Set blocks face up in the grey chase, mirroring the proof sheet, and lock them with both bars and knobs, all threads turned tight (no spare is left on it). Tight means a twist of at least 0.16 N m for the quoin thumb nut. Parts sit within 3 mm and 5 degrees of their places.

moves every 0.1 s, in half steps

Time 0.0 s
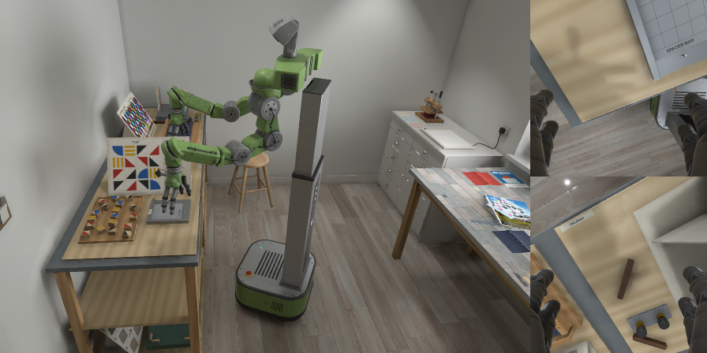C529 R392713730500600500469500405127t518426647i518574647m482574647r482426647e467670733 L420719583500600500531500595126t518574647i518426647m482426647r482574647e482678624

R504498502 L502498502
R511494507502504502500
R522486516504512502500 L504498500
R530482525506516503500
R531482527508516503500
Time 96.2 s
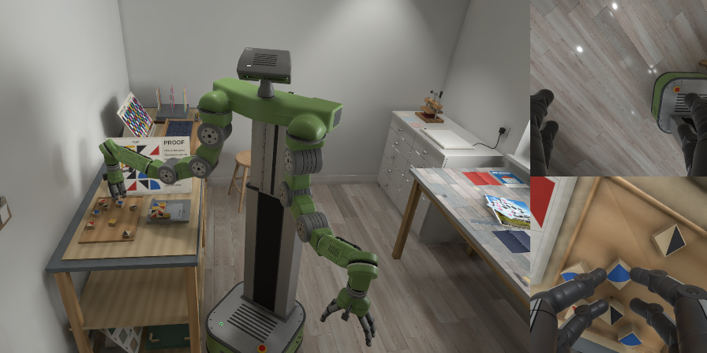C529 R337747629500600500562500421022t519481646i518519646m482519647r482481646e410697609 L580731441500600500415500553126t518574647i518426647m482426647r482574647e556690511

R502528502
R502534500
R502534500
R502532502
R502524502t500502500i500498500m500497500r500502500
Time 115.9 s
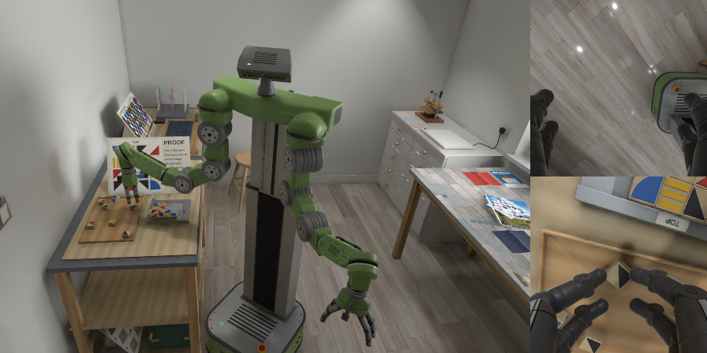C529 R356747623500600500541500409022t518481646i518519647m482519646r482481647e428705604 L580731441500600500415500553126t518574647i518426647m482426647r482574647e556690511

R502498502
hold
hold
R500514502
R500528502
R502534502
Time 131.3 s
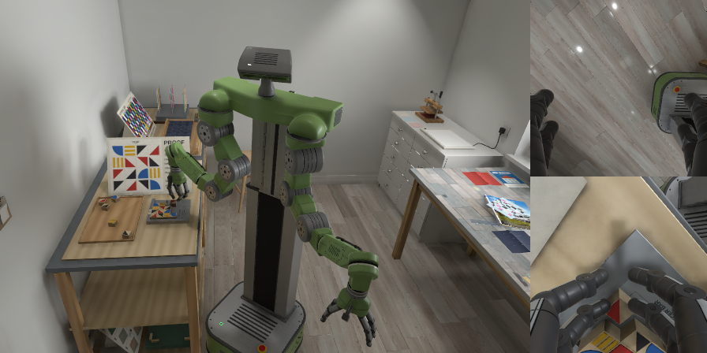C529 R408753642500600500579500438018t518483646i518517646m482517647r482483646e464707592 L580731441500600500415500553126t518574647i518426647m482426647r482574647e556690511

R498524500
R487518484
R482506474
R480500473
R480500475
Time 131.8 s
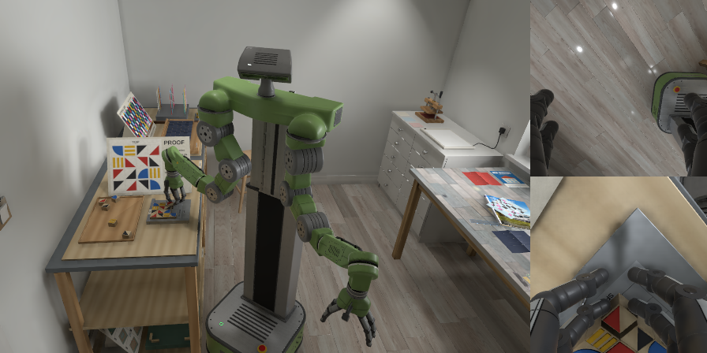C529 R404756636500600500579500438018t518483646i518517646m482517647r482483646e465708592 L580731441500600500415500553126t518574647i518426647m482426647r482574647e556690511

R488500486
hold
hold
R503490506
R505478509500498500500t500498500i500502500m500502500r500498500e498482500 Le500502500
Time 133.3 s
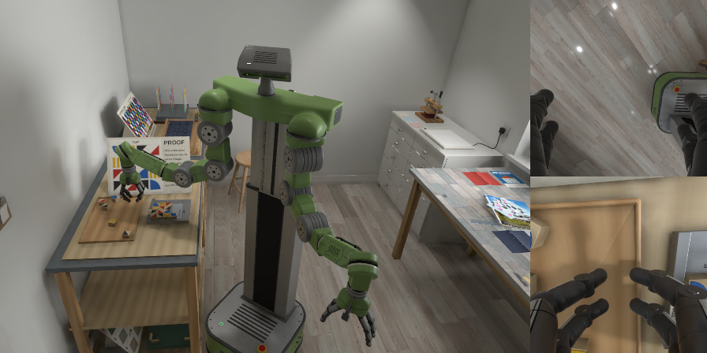C529 R353748627502600500599498517022t518481646i518519646m482519647r482481647e427698605 L580731441500600500415500553126t518574647i518426647m482426647r482574647e556690511

R374494480499442504500
R378492482499444504500
R396492483501450504500
R419494488501460504500
R448496493499474504500
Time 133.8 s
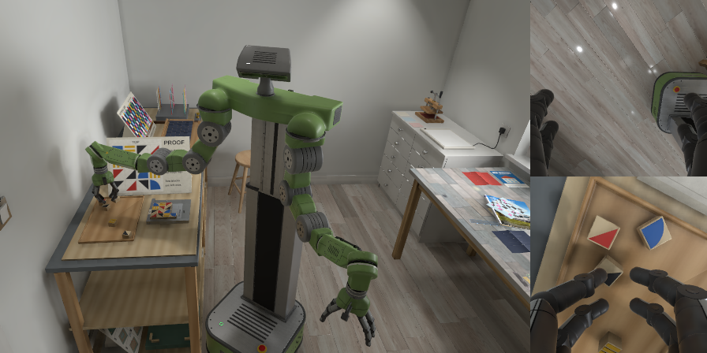C529 R325747623502600500581498558022t518481646i518519646m482519647r482481647e401684607 L579731441500600500415500553126t518574647i518426647m482426647r482574647e556690511

R473496498499488504500
R492498499501496504500
hold
hold
R502498502
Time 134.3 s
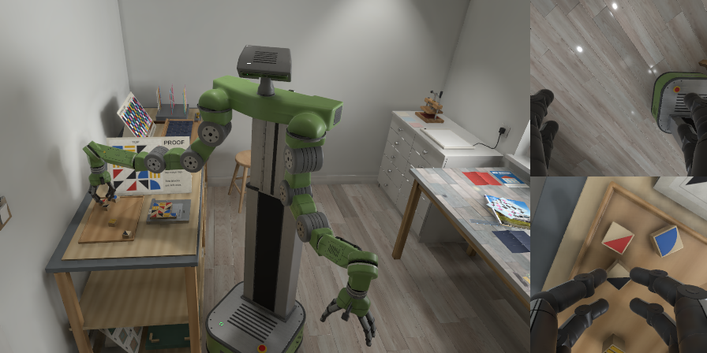C529 R323747622501600500579499561022t518481646i518519646m482519647r482481647e398682607 L580731441500600500415500553126t518574647i518426647m482426647r482574647e556690511

R502502502
R502514502
R502526502
R502532502
R502534502
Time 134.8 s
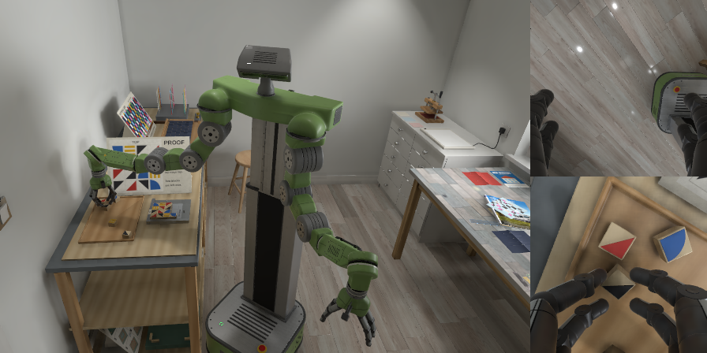C529 R323753623501600500579499561022t518481646i518519646m482519647r482481647e398684608 L580731441500600500415500553126t518574647i518426647m482426647r482574647e556690511

R502530500
R502524500t500502500i500498500m500497500r500503500
R502512500t500505500i500495500m500495500r500505500
Rm500495500r500505500
Rt500505500i500495500m500495500r500505500
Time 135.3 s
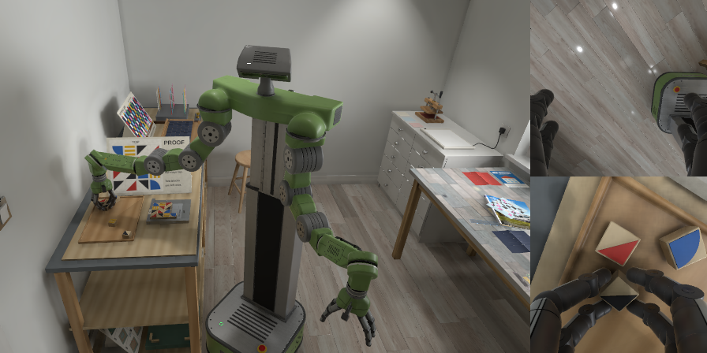C529 R323758622501600500579499561013t518486646i518515647m482515647r482486647e397685607 L580731441500600500415500553126t518574647i518426647m482426647r482574647e556690511

R502498502t500504500i500495500m500495500r500505500
Rt500505500i500495500m500495500r500505500
Rt500501500i500499500m500499500r500501500
Rt500503498i500494497m500493497r500507497
Rt500507496i500489494m500488494r500512494
Rt500510495i500485493m500484492r500515492
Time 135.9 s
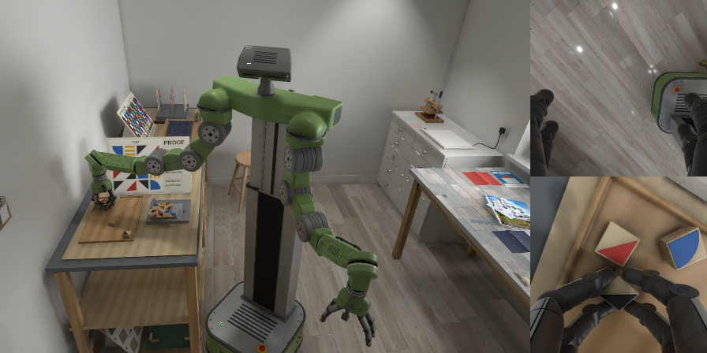C529 R323758622500600500579499561007t518489646i518511646m482511646r482489646e397685608 L580731441500600500415500553126t518574647i518426647m482426647r482574647e556690511

R502494500i500487494m500487494r500514494
R502474500t500506498i500491497m500493497r500508497
R504452501m500493498
R514448502500504500500r500509496
R529458502500512500500t499508496i500488495m500490496r500511495
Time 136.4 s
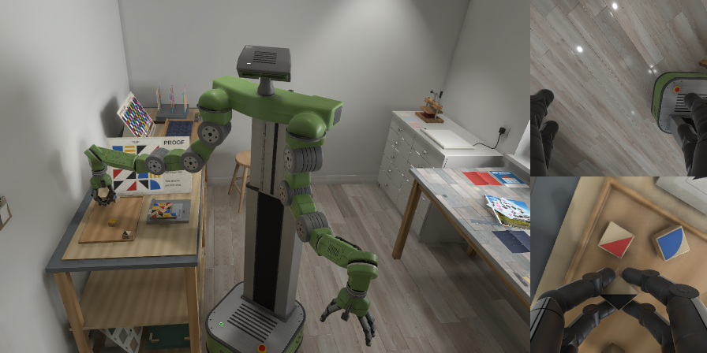C529 R323750623500600500580500560006t519489646i518511646m482510646r482490646e399685607 L580731441500600500415500553126t518574647i518426647m482426647r482574647e556690511

R559476503500524500500i500487494m500489495r500512495
R590492507500536498500t499509496i500486494m500488495
R613500510500546498500
R623500508500552498500
R626500508498554498500
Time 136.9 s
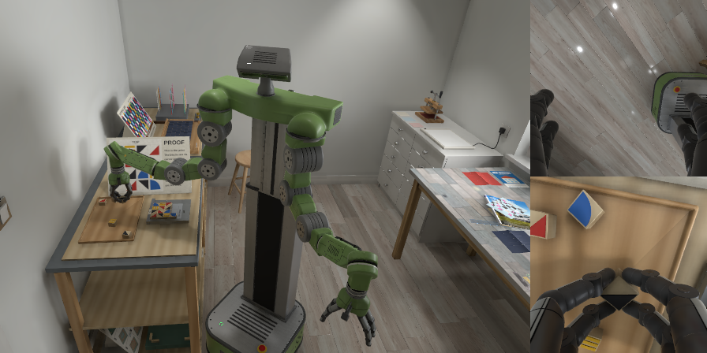C529 R347747624499600501596501528006t519490646i518511646m482510646r482490646e422696605 L580731441500600500415500553126t518574647i518426647m482426647r482574647e556690511

R625500510497552496500
R625502510499552496500
R625504510499552496500
R627504510499554496500
R625502510499554496500
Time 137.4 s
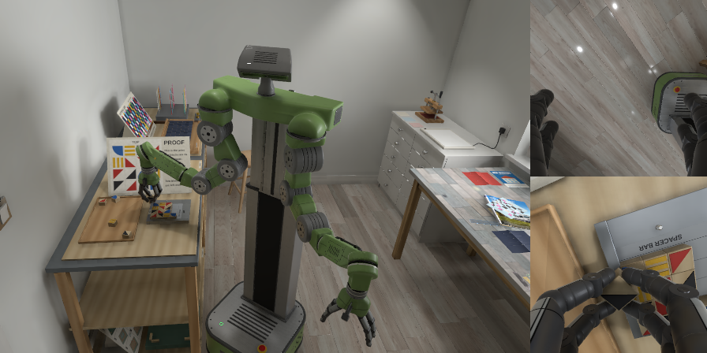C529 R381746627498600500598502479006t519490646i518511646m482510646r482490646e451703599 L580731441500600500415500553126t518574647i518426647m482426647r482574647e556690511

R623502508499552496500
R617502509499550496500
R598504508499540496500
R574504507499530496500
R547504505499520496500
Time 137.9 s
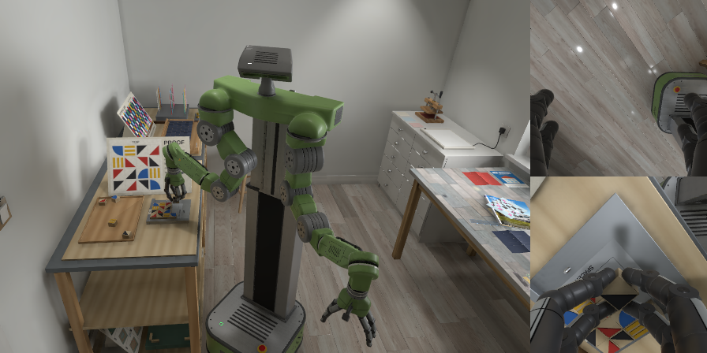C529 R409746628499600500582501443006t519490646i518511646m482510646r482490646e472703588 L580731441500600500415500553126t518574647i518426647m482426647r482574647e556690511

R525504504500512498500
R510502502t499507497i501488495m501491496r501510496
Rt499506498i501491496m501493497r501508497
R500502502500500498500i501491496m501493497r501508497
Ri501491496m501492497r501508497
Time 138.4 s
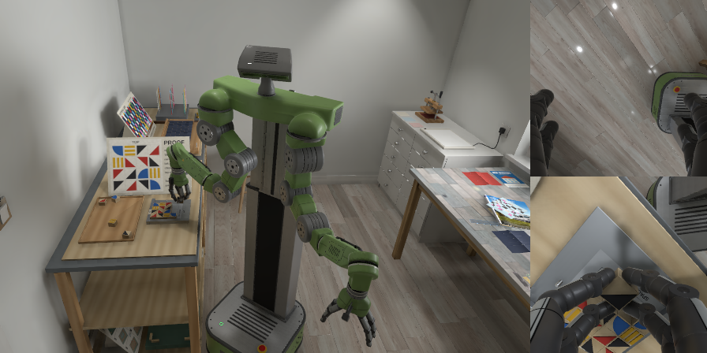C529 R412747629500600500579500438006t519489646i518511646m482511646r482490646e473703586 L580731441500600500415500553126t518574647i518426647m482426647r482574647e556690511

R500504502i501491496m501492497r501508497
R500520502
R500536500
R498542500
R498538502t500505498i501493497m501494498r501506498
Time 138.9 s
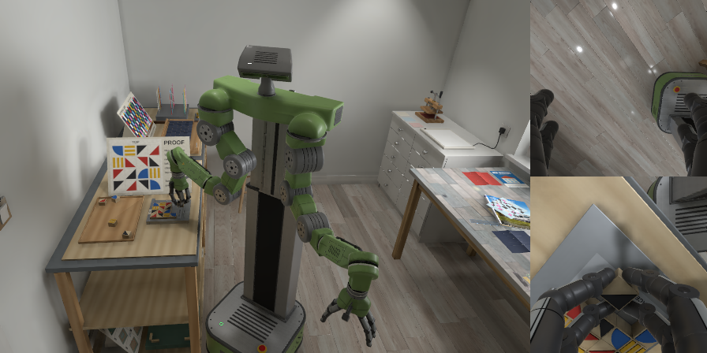C529 R412753628500600500579500438006t519489646i518511646m482510646r482490646e474706586 L580731441500600500415500553126t518574647i518426647m482426647r482574647e556690511

R500524502t500502499i500498499m500498499r500502499
Rt500499500i500501500m500501500r500499500
Rt500498500i500501500m500501500r500499500
Rt500498500i500501500m500502500r500498500
Rt500498500i500502500m500502500r500498500
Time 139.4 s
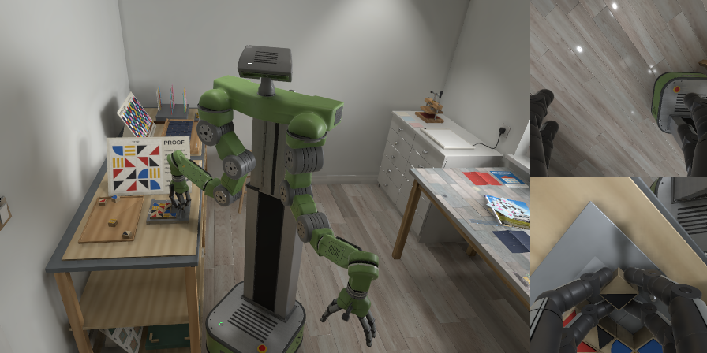C529 R412756629500600500579500438011t519487646i518514646m482512646r482488646e474707586 L580731441500600500415500553126t518574647i518426647m482426647r482574647e556690511

Rt500497500i500503500m500503500r500497500
hold
Ri500501500r500498500
Rm500502500r500498500
R500496502t500499500i500501500
R500482502
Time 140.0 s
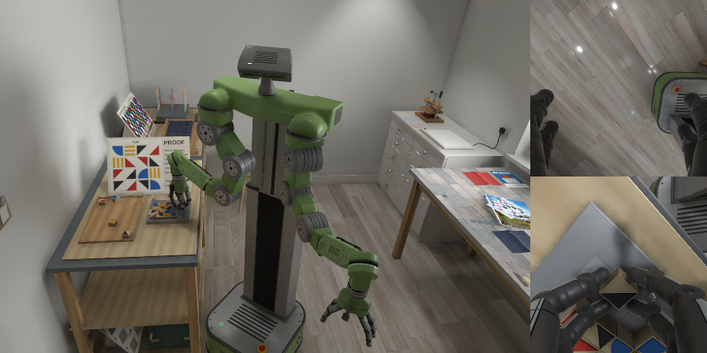C529 R413755629500600500579500438017t519484646i518516646m482516646r482484646e474707586 L580731441500600500415500553126t518574647i518426647m482426647r482574647e556690511

R503468506502500498500t499502500i500498500m500498500r500502500
R511472517513500490500t500503499i500496499m500496499r500504499
R518486526525500480500t500501500i500499500m500499500r500501500
R523494531529500476500t500502499i500497499m500497499r500503499
R522500529527500478500t500505498i500492497m500492497r500508497
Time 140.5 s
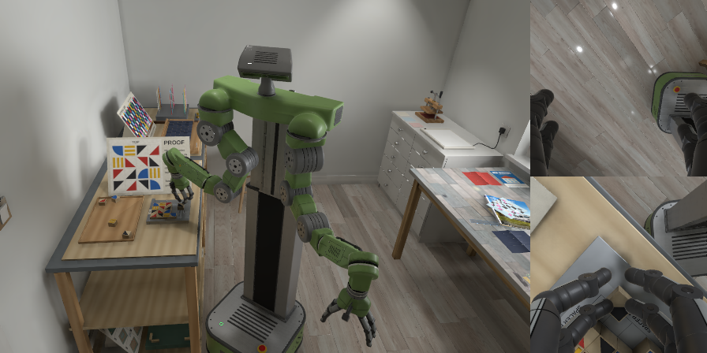C529 R417750634514597518579500438011t519486646i518513646m482513645r482487646e474704587 L580731441500600500415500553126t518574647i518426647m482426647r482574647e556690511

R513516518518500485500t500501500i500499500m500499500r500501500
R503528504t500503500i500495499m500496499r500505499
R494522487t500497502i500505502m500505502r500495502
R488508473m500504502
R485500466
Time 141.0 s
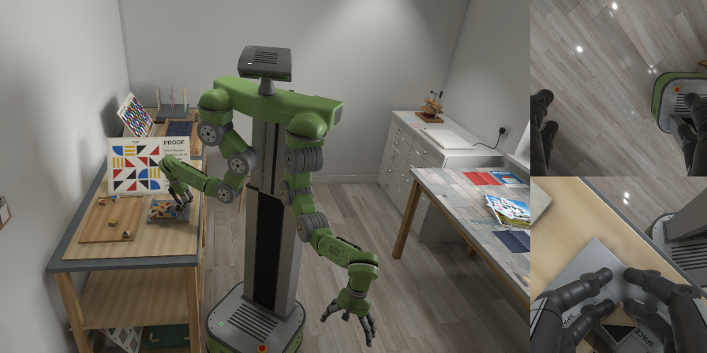C529 R417754632518595523579500438011t519486647i518513646m482513646r482487646e475705589 L580731441500600500415500553126t518574647i518426647m482426647r482574647e556690511

R485500466500500500500i500502501
R485502466
R485500466
R485500468
R488500471
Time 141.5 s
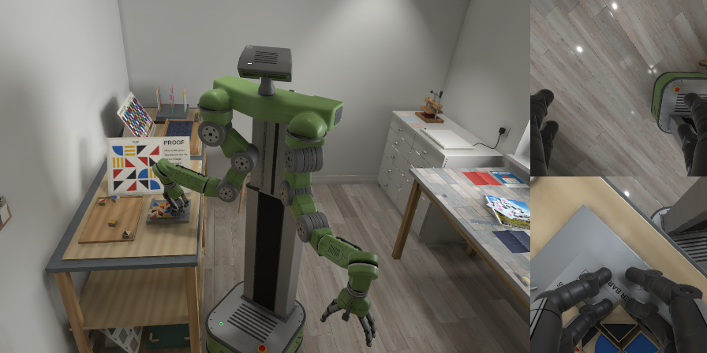C529 R413754622519595524579500438013t519486647i518515647m482514647r482486646e476705591 L580731441500600500415500553126t518574647i518426647m482426647r482574647e556690511

R492500485
hold
hold
Rr500501500
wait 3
R498500500
hold
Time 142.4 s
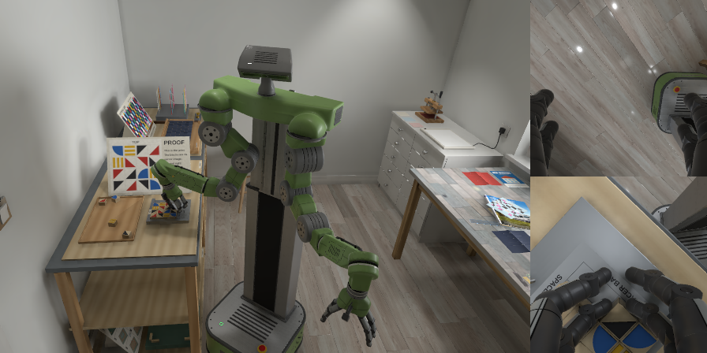C529 R412754621519595523579500438013t519486647i518515647m482515647r482485647e475705592 L580731441500600500415500553126t518574647i518426647m482426647r482574647e556690511

hold
R503492506r500502500
R506482511t500497500i500502500m500502499r500499500
R494472511t500495500i500504500m500505500r500496500
R475470508498500502500i500504500m500504500
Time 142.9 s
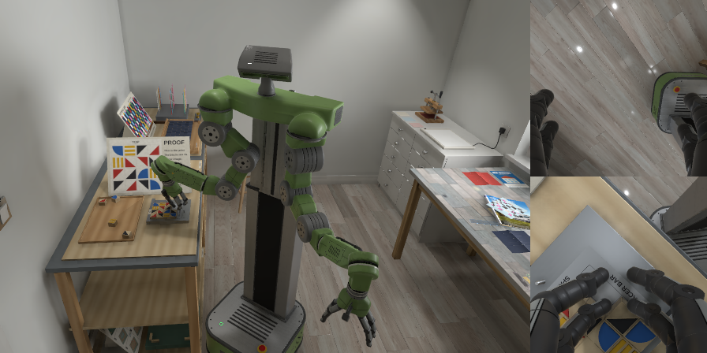C529 R411750622518596523579500438019t519482647i518517647m482517646r482483647e474703592 L580731441500600500415500553126t518574647i518426647m482426647r482574647e556690511

R443480508497500505500
R413492513497500507500
R393496514495500509500
R385498515493500509500
R383498515493500509500
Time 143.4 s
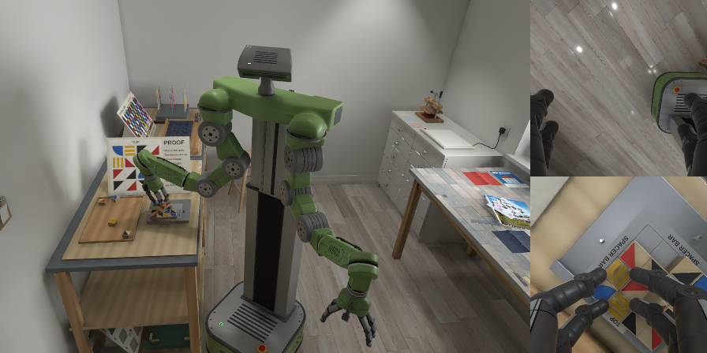C529 R385748625513597519578502438022t519481647i518519647m482519647r482481647e453704597 L580731441500600500415500553126t518574647i518426647m482426647r482574647e556690511

R383498515496500511500
R383496515496500513500
R383496515494500513500
R385496515494500513500
R383496515494500513500
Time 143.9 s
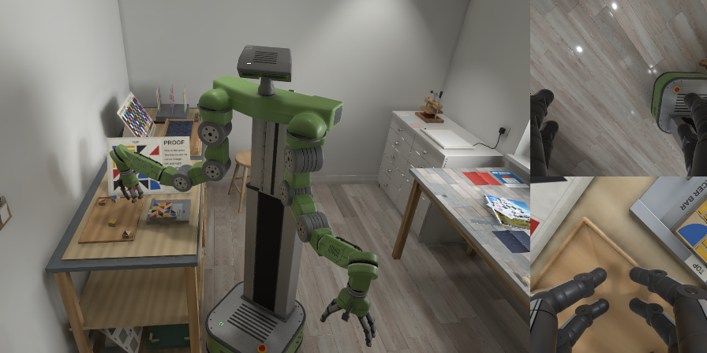C529 R353748628505599513578505437022t519481647i518519647m482519647r482481647e426702603 L580731441500600500415500553126t518574647i518426647m482426647r482574647e556690511

R383496515494500513500
R385496515496500513500
R387496515496500513500
R395496514496500513500
R417496510496500511500
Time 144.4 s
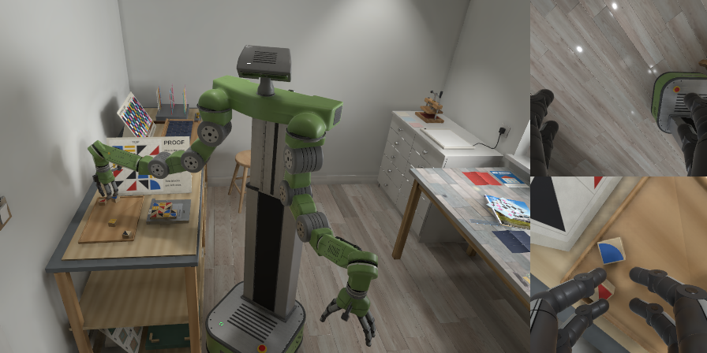C529 R322747632497600509577508437022t519481647i518519647m482519647r482481647e401690609 L580731441500600500415500553126t518574647i518426647m482426647r482574647e556690511

R442496507497500508500
R466496505
R480496503499500506500
R492498501
hold
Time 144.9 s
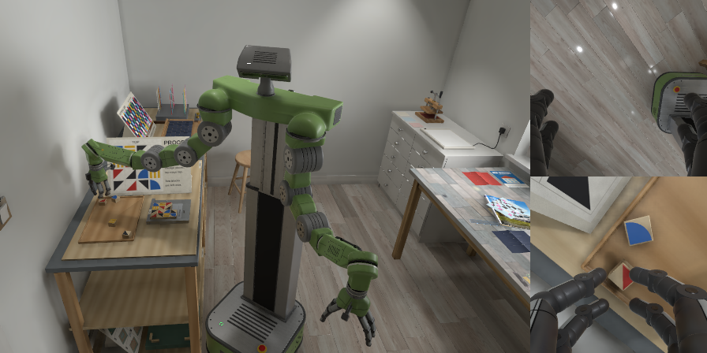C529 R315747633494600508577509437022t519481647i518519647m482519647r482481647e394683611 L580731441500600500415500553126t518574647i518426647m482426647r482574647e556690511

hold
hold
hold
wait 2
R504496499
hold
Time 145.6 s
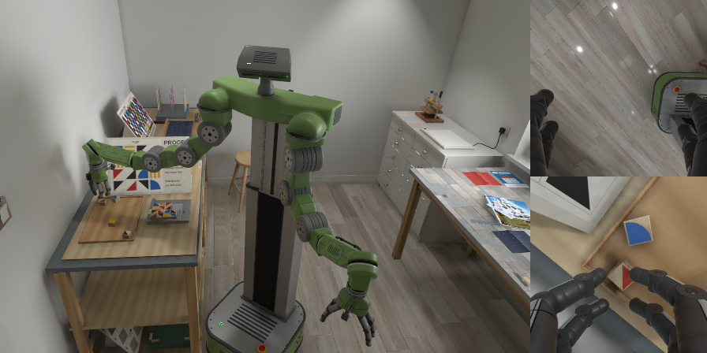C529 R315747632494600507577510437022t519481647i518519647m482519647r482481647e394683610 L580731441500600500415500553126t518574647i518426647m482426647r482574647e556690511

hold
hold
R502512500
R504528499
R504534499
R504534501
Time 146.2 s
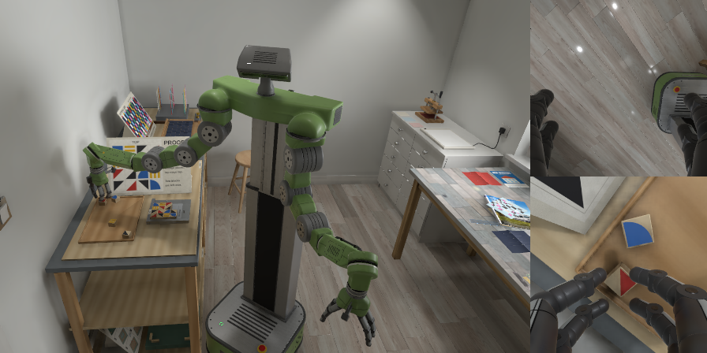C529 R315752632494600508577509437022t519481647i518519647m482519647r482481647e394684610 L580731441500600500415500553126t518574647i518426647m482426647r482574647e556690511

R502530500
R502524500t500503500i500497500m500497500r500503500
R502514500t500505500i500495500m500495500r500506500
Rt500505500i500495500m500495500
Rt500505500i500494500m500495500r500506500
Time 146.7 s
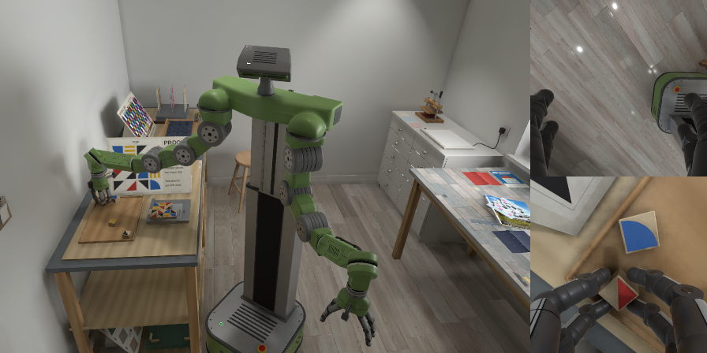C529 R315758632494600507577510437014t519485647i518515647m482515647r482486647e394685610 L580731441500600500415500553126t518574647i518426647m482426647r482574647e556690511

Rt500505500i500494500m500495500r500506500
Rt500505500i500494500m500495500r500506500
Rt500503499i500495498m500496498r500505498
Rt500506497i500490495m500490495r500510495
Rt500510495i500485492m500485493r500515492
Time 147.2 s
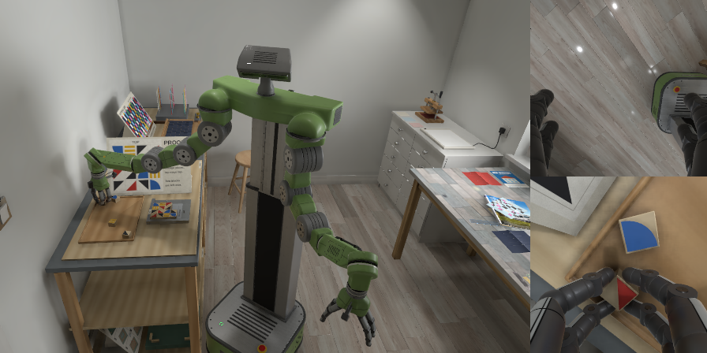C529 R315758632494600507577510437006t519489647i518511647m482511646r482490647e394685610 L580731441500600500415500553126t518574647i518426647m482426647r482574647e556690511

Ri500485493
R502494502
R502474502m500488495
R504454501
R512448498
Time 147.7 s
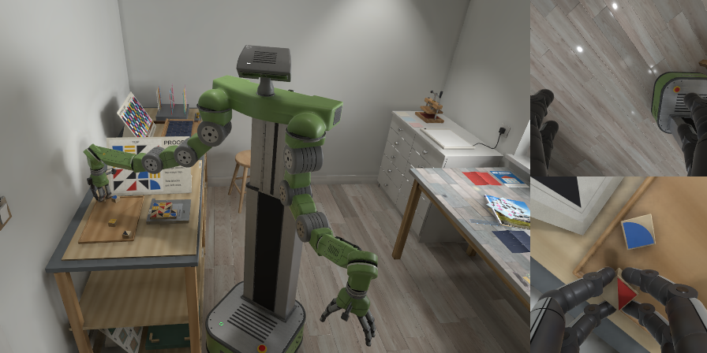C529 R315751632493599508577510437006t519490646i518511646m482510646r482491646e394685610 L580731441500600500415500553126t518574647i518426647m482426647r482574647e556690511

R524454498
R554474498
R584490496
R606500494
R617500495
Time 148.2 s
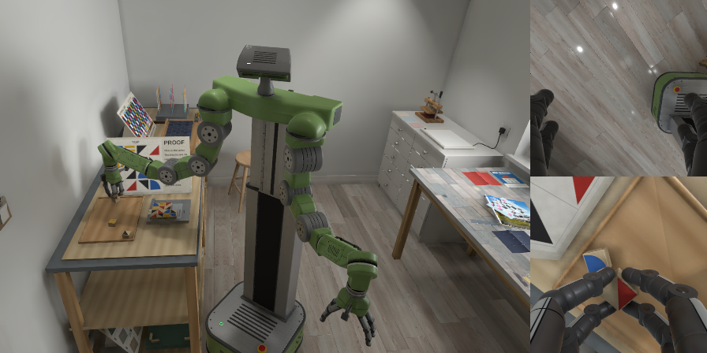C529 R335747631492599508577511437006t519490646i518511646m482510646r482491646e410697608 L580731441500600500415500553126t518574647i518426647m482426647r482574647e556690511

R620500494
R620500494
R618502495499498496500
R618504493
R618502495
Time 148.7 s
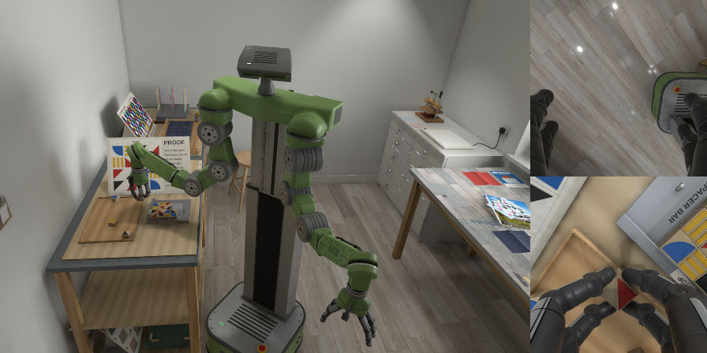C529 R367746629492599508577511438006t519490646i518511646m482510646r482491646e439707602 L580731441500600500415500553126t518574647i518426647m482426647r482574647e556690511

R620502494
R620502494
R618502495500498498500
R617504495
R608504494t499509495i501485493m501489495r501513494
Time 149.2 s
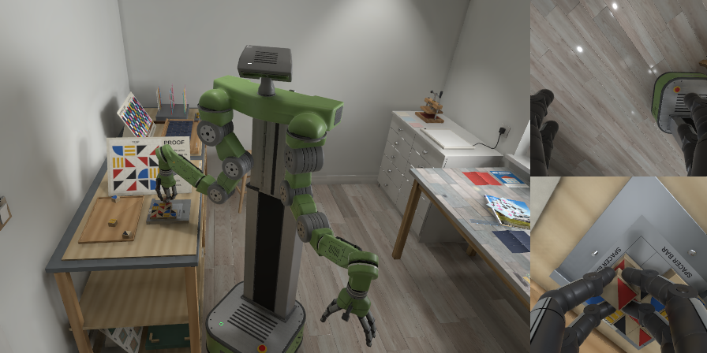C529 R399746628492599508578511438006t519490646i518511646m482510646r482490646e467709592 L580731441500600500415500553126t518574647i518426647m482426647r482574647e556690511

R586502495499500496500
R560502497
R538504500
R522504501
R510502501
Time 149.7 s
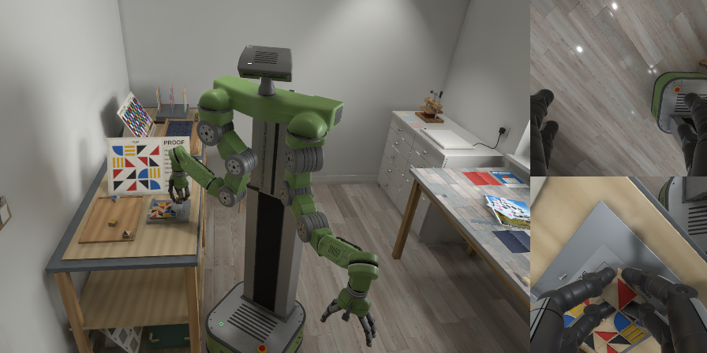C529 R412747627493599507578510438006t519490646i518511646m482510646r482491646e479707584 L580731441500600500415500553126t518574647i518426647m482426647r482574647e556690511

hold
hold
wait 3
R499502504i501485493m501489495r501513494
Ri501485493m501489495r501513494
R498502502i501485493m501489495r501513494
